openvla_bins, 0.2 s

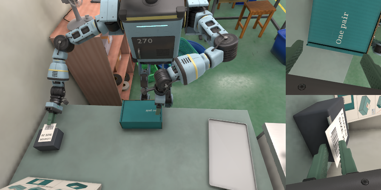R -565 175 1022, -5 95 -32, -9 -32 -94, 20. L 81 53 918, -4 60 80, 6 -79 61, 100. Base. Camera 1280, -9 -61 -79

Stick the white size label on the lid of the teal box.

127 131 125 128 128 128 0 128 128 128 128 128 128 231 128 128 128
